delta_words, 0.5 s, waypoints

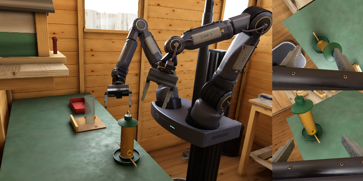R -74 361 983, 6 54 -84, -100 10 -1, 110. L 80 258 753, -29 94 -17, -95 -26 19, 75. Base. Camera 550, 1 28 96, 100 -5 0

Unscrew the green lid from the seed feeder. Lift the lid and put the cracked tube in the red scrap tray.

R right 24 down 45 near 66 tipnear 13 ccw 8 tipleft 2 L left 66 down 24 away 31 tipnear 5 cw 54 tipright 16 B500500500
